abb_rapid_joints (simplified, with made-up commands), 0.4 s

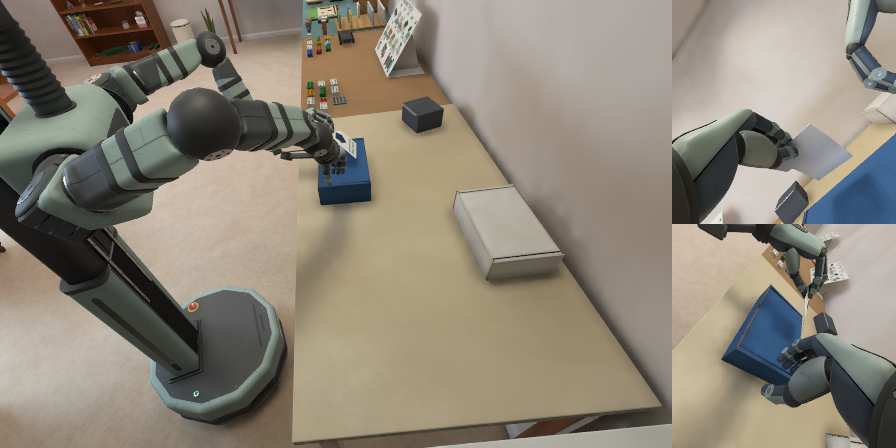R joints 118 20 42 92 15 -12 -64, 562 -46 918, 0 0 -100, 58 81 0, 35, tips 13 16 104, 18 64 105, 4 63 105, -10 65 102. L joints 102 24 18 102 -73 50 -94, 613 111 959, 78 -28 -56, -52 19 -83, 0, tips 13 -36 104, 17 -44 105, 4 -45 104, -10 -42 102. Torso joints 713. Base. Camera 390 -725 1462, 16 67 -72, 94 -33 -9
T_ROB_R: MoveAbsJ [118.1,20.3,42.2,91.5,15.5,-12.0,-63.8], v10, fine, tool0;
T_ROB_R: g_MoveTo 35.1;
T_ROB_R: Set_thumb [12.9,15.8,104.3];
T_ROB_R: Set_index [17.7,63.9,105.2];
T_ROB_R: Set_middle [3.5,63.2,105.4];
T_ROB_R: Set_ring [-10.2,64.6,102.5];
T_ROB_L: MoveAbsJ [102.5,24.2,17.8,102.0,-72.6,50.0,-93.8], v10, fine, tool0;
T_ROB_L: g_MoveTo 0.0;
T_ROB_L: Set_thumb [12.8,-36.0,104.0];
T_ROB_L: Set_index [17.4,-44.4,104.6];
T_ROB_L: Set_middle [3.5,-45.3,104.2];
T_ROB_L: Set_ring [-9.8,-42.2,101.5];
Set_torso [713.2];
Set_base [0.0,0.0,0.0];

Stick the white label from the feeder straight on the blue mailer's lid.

T_ROB_R: MoveAbsJ [118.1,20.5,42.2,91.6,15.3,-11.7,-63.9], v10, fine, tool0;
T_ROB_R: g_MoveTo 36.0;
T_ROB_R: Set_thumb [12.7,15.6,104.5];
T_ROB_R: Set_index [17.8,63.8,105.2];
T_ROB_R: Set_middle [3.5,63.4,105.7];
T_ROB_R: Set_ring [-10.3,64.4,102.4];
T_ROB_L: MoveAbsJ [99.0,22.0,20.2,97.7,-74.6,53.1,-95.5], v50, fine, tool0;
T_ROB_L: Set_thumb [13.3,-42.0,102.0];
T_ROB_L: Set_index [16.9,-38.8,102.2];
T_ROB_L: Set_middle [3.6,-42.4,103.2];
T_ROB_L: Set_ring [-9.7,-42.1,101.5];
